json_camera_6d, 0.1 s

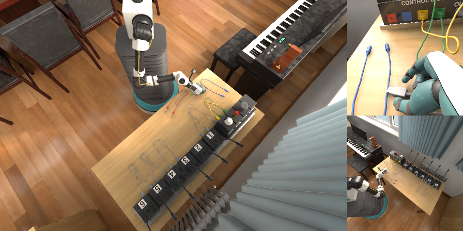R 237 -216 1331, 60 -11 79, 54 79 -29, 17, tips 15 24 124, 15 70 126, 6 44 74, -10 41 66, -21 39 59. Base. Camera 1199, 0 -35 -94
{"arm": {"position": [0.237, -0.216, 1.331], "rotation": [0.593, -0.605, -0.531, 0.540, 0.788, -0.294], "gripper": 0.017, "thumb": [0.015, 0.024, 0.124], "index": [0.015, 0.070, 0.126], "middle": [0.006, 0.044, 0.074], "ring": [-0.010, 0.041, 0.066], "little": [-0.021, 0.039, 0.059]}, "base": [0.000, 0.000, 0.000]}

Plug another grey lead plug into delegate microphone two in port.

{"arm": {"position": [0.240, -0.213, 1.342], "rotation": [0.590, -0.608, -0.532, 0.545, 0.786, -0.293], "gripper": 0.017, "thumb": [0.015, 0.024, 0.124], "index": [0.015, 0.069, 0.126], "middle": [0.006, 0.044, 0.074], "ring": [-0.010, 0.041, 0.066], "little": [-0.021, 0.039, 0.059]}, "base": [0.000, 0.000, 0.000]}
